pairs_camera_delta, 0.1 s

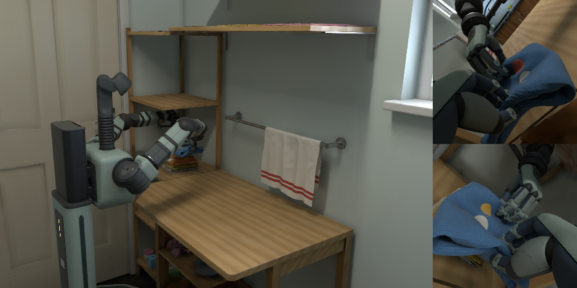R -128 26 2200, -9 85 51, -24 -52 82, 3, tips 13 33 103, 18 49 105, 3 49 104, -10 47 103. L -180 3 2285, 17 99 1, -62 10 78, 1, tips 14 -36 102, 18 -50 105, 3 -49 104, -11 -46 102. Base. Camera 726, 1 -97 -25

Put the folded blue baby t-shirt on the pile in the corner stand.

R: position x=+0 y=+0 z=-1 rotation rx=+0.1 ry=+0.0 rz=+0.0 grip=-3 thumb thumb_x=+2 thumb_y=+17 thumb_z=-7 index index_x=-1 index_y=-12 index_z=-4 middle middle_x=+1 middle_y=-4 middle_z=-1 ring ring_x=+0 ring_y=-2 ring_z=-1 | L: position x=+0 y=+0 z=-1 rotation rx=+0.1 ry=+0.0 rz=+0.0 grip=-1 thumb thumb_x=+2 thumb_y=-15 thumb_z=-7 index index_x=-1 index_y=+11 index_z=-4 middle middle_x=+0 middle_y=+5 middle_z=-2 ring ring_x=+0 ring_y=+0 ring_z=+1 | base forward=+9 left=+40 turn_left=+0.8
